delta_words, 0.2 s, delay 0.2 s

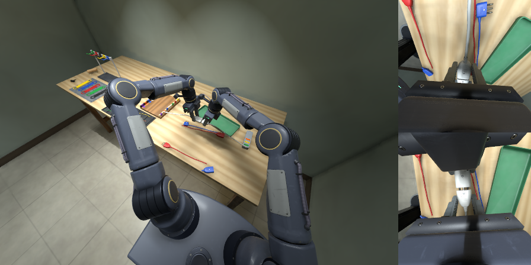R 42 582 532, -26 95 15, 47 -1 88, 33. L -22 579 566, 19 97 -11, 47 1 88, 34. Camera 739, 0 79 61, 100 0 0

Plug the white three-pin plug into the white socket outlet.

R left 12 away 6 tipaway 1 tipleft 2 close 10 L right 13 down 1 near 7 tipnear 1 tipright 2 close 32
